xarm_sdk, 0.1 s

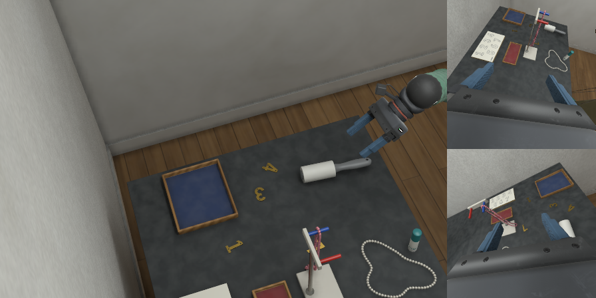R 540 -499 339, 84 8 -54, -3 -98 -19, 81. L 757 95 346, 10 -81 -58, -99 -9 -5, 110. Camera 1057 430 1760, -10 -58 -81, -96 28 -8
right.set_servo_cartesian([539.6, -499.1, 338.7, -160.4, -54.8, -18.2])
right.set_gripper_position(626)
left.set_servo_cartesian([756.8, 95.5, 346.0, -175.2, -54.6, -88.6])
left.set_gripper_position(850)

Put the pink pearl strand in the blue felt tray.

right.set_servo_cartesian([568.6, -453.9, 332.1, -166.1, -54.5, -6.1])
right.set_gripper_position(572)
left.set_servo_cartesian([756.7, 95.5, 346.1, -175.0, -54.7, -88.7])
